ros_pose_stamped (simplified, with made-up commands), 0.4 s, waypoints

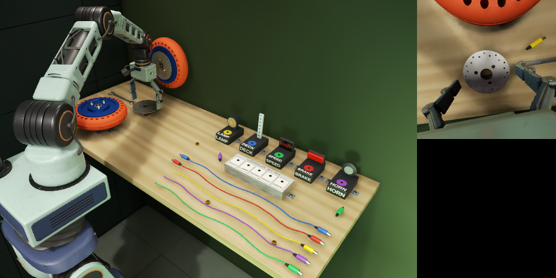R 598 316 912, 0 0 -100, -7 100 0, 138. Base. Camera -281 -752 1621, 65 53 -55, 64 -77 1
pose: {position: {x: 0.5975, y: 0.3159, z: 0.9116}, orientation: {x: 0.034, y: -0.999, z: -0.001, w: 0.001}}
gripper: {position: 0.1379}
base: {forward: 0.0000, left: 0.0000, turn_left: 0.000}

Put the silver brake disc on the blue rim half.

pose: {position: {x: 0.5963, y: 0.3166, z: 0.9042}, orientation: {x: 0.034, y: -0.999, z: -0.001, w: 0.001}}
base: {forward: -0.0001, left: 0.0000, turn_left: 0.000}
